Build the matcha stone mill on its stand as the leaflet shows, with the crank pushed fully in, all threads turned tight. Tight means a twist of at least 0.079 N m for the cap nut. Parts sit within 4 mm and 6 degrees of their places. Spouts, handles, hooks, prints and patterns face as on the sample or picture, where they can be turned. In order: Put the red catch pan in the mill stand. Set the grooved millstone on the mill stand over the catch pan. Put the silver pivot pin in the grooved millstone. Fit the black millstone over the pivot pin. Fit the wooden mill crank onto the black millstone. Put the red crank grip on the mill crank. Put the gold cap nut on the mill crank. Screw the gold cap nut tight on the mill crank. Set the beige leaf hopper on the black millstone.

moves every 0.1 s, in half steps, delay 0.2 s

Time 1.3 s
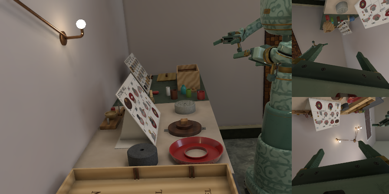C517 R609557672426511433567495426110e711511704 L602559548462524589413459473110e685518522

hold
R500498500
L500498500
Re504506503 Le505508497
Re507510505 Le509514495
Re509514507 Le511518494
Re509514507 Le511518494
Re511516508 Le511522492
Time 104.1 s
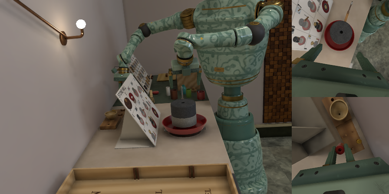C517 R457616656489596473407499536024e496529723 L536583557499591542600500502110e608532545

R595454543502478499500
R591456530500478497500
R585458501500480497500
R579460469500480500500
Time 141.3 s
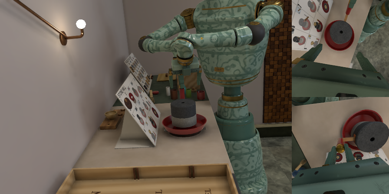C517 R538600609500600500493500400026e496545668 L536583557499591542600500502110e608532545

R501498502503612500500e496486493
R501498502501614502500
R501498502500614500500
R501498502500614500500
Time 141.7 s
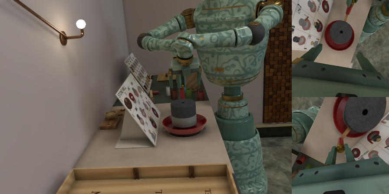C517 R538600609500600500423500437026e495541667 L536583557499591542600500502110e608532545

R501498502500614500500
R501498502500612500500e499488496
R500498500500614500500
R500498500500614500500
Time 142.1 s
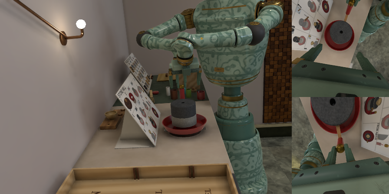C517 R538600609500600500401500514025e494537666 L536583557499591542600500502110e608532545

R500498500501614502500
R500498500501612502500
R500498500501612502500e499488496
R501498502500590500500
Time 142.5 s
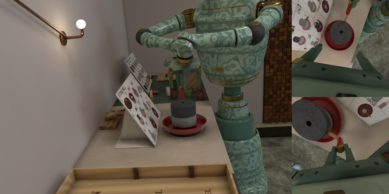C517 R538600609500600500443500583025e493534665 L536583557499591542600500502110e608532545

R501498502500546500500
hold
hold
R501498502500500500511
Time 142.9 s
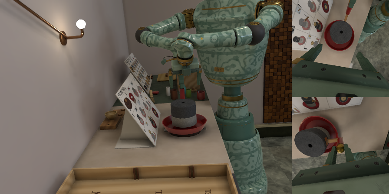C517 R538600609500600500500500600024e493532665 L536583557499591542600500502110e608532545

hold
hold
hold
R500500500501492502500
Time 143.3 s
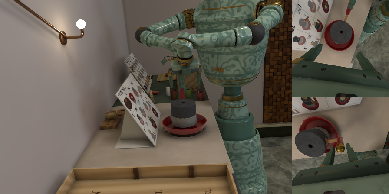C517 R538600609500600500501500600035e493532665 L536583557499591542600500502110e608532545

R500500500500454500500
R500500500500412500500
R501498502500392500500
R501498502500386500500
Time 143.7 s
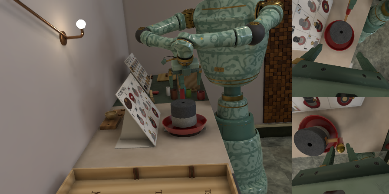C517 R538600609500600500488500599035e493533664 L536583557499591542600500502110e608532545

R501500502499386498500e502522509
R500500500499386498500
R500500500500386500500
R500498500500386500500
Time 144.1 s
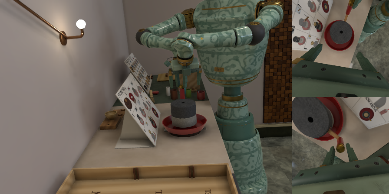C517 R538600609500600500420500560035e494536666 L536583557499591542600500502110e608532545

R501500502500386500500
R501500502500388500500e505520503
R501500502500388500500
R500500500500386500500
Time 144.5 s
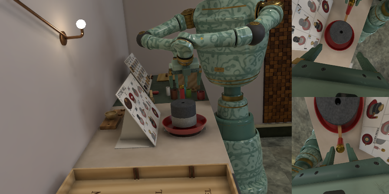C517 R538600609500600500402500482035e494539666 L536583557499591542600500502110e608532545

R500500500500386500500
R501498502499386498500e505520506
R501498502499386498500
R501500502500386500500
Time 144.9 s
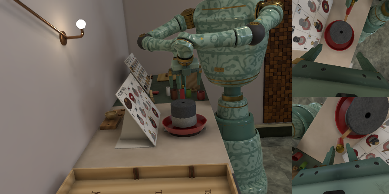C517 R538600609500600500446500416035e495542667 L536583557499591542600500502110e608532545

R500500500500388500500
R500500500500388500500e507520505
R500498500500386500500
R501498502499386498500
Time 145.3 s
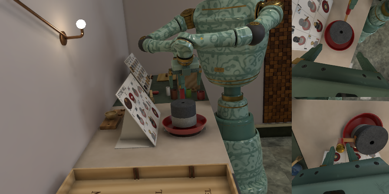C517 R538600609500600500525500403035e496546668 L536583557499591542600500502110e608532545

R501500502499388498500
R501500502500388500500e510522505
R500500500500386500500
R500500500499386498500
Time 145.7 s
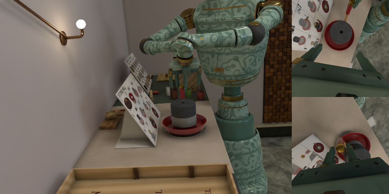C517 R538600609500600500588500452035e498550669 L536583557499591542600500502110e608532545

R501500502499388498500
R501498502500386500500
R501498502500386500500e513522502
R500500500499394498500
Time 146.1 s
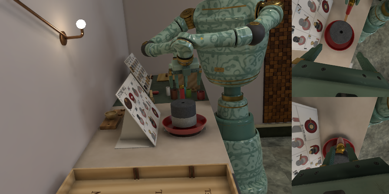C517 R538600609500600500595500532035e499554670 L536583557499591542600500502110e608532545

R501500502500432500500
R500500500500474500500
R502498499500496500500
hold
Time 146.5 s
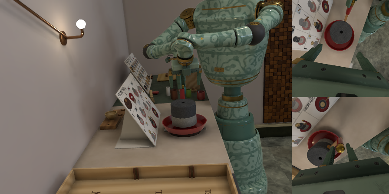C517 R538600609500600500552500585035e502558671 L536583557499591542600500502110e608532545

hold
hold
R500500500500500500486
hold
hold
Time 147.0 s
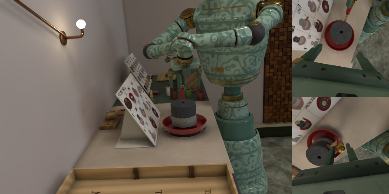C517 R538600609500600500551500586035e502558670 L536583557499591542600500502110e608532545

hold
R501500502500524500500
R501500502500566500495
R501498502501598502500
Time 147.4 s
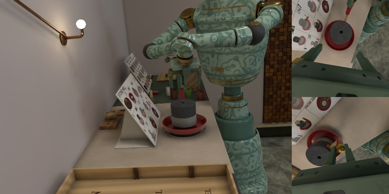C517 R538600609500600500551500586026e502558670 L536583557499591542600500502110e608532545

R500498500501608502500e492484497
R498498501501608502500
R500500500498610501500
R501498502500610503500
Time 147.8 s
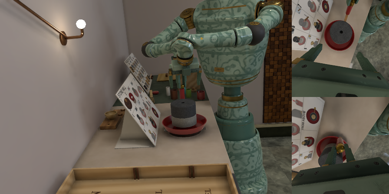C517 R538600609500600500590500543026e500554670 L536583557499591542600500502110e608532545

R501498502501610502500
R500498500500610500500e493486498
R498498501500610500500
R500498500501610502500
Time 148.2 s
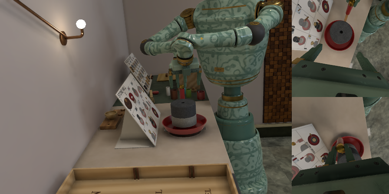C517 R538600609500600500594500466026e498550669 L536583557499591542600500502110e608532545

R501498502501608502500
R501498502501608502500
R500498500501610502500e495488497
R498498501501610502500
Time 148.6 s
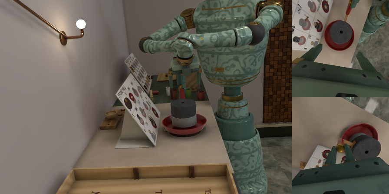C517 R538600609500600500541500409025e496547668 L536583557499591542600500502110e608532545

R501500502501610502500
R501500502501610502500
R501500502500610500500
R500498500500608500500e497488497
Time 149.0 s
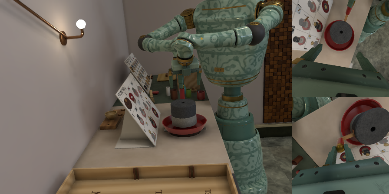C517 R538600609500600500464500407024e495543668 L536583557499591542600500502110e608532545

R500498500500608500500
R500498500501610502500
R500500500501610502500
R500500500500608500500
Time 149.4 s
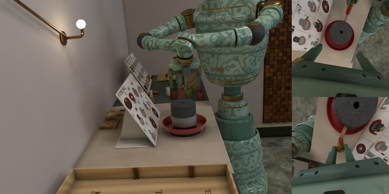C517 R538600609500600500408500460024e495540667 L536583557499591542600500502110e608532545

R500500500500610500500
R500498500501610502500e497490497
R500498500501610502500
R500500500501608502500
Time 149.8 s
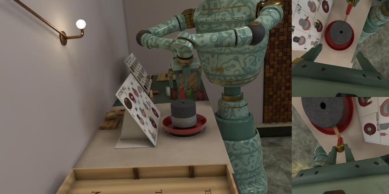C517 R538600609500600500407500537024e494536666 L536583557499591542600500502110e608532545

R500500500501608502500
R498500501501586502500
R498500501501544502500
hold
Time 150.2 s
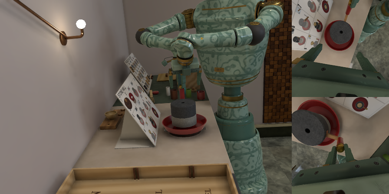C517 R538600609501600500462500592024e493534665 L536583557499591542600500502110e608532545

R501498502
hold
hold
R501498502500508500500
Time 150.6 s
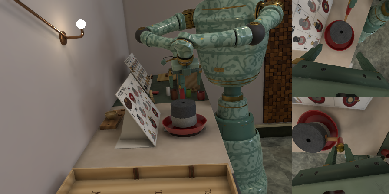C517 R538600609500600500481500598024e493533665 L536583557499591542600500502110e608532545

R501500502500518500500
hold
hold
hold
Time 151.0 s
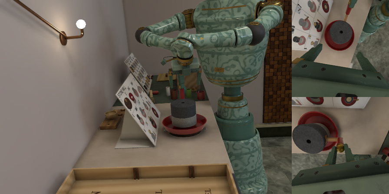C517 R538600609500600500486500599024e493532664 L536583557499591542600500502110e608532545

R500498500501510502500
R500498500501518502500
R500498503500516500500
R500500503500506500500
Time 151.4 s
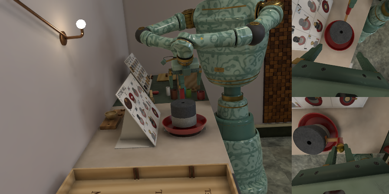C517 R538600609500600500491500600024e493532664 L536583557499591542600500502110e608532545

hold
hold
R501498502501510502500
R501498502501518502500
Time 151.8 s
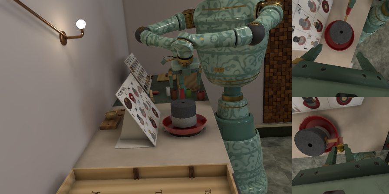C517 R538600609500600500497500600024e493532664 L536583557499591542600500502110e608532545

R500498500501514502500
hold
hold
R500498503500510500500
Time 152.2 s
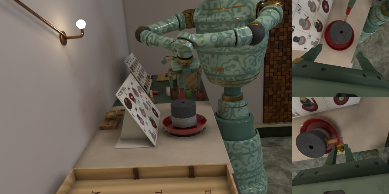C517 R538600609500600500506500600024e493531664 L536583557499591542600500502110e608532545

R498498501500518500500
R500498503500514500500e500484494
hold
hold
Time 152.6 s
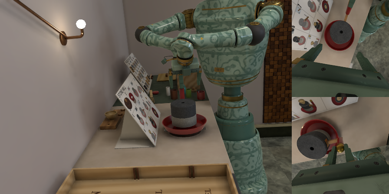C517 R538600609500600500513500599024e493531664 L536583557499591542600500502110e608532545

hold
R506498500502508499504e505422466
R504498499500516500500e519356439
R497496500501514502500e522384452
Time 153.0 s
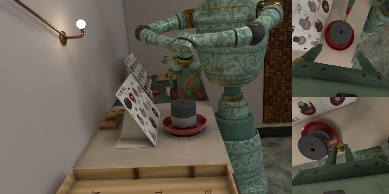C517 R538600609500600500515500599024e493529664 L536583557499591542600500502110e608532545

hold
R497498500500502500500
hold
hold
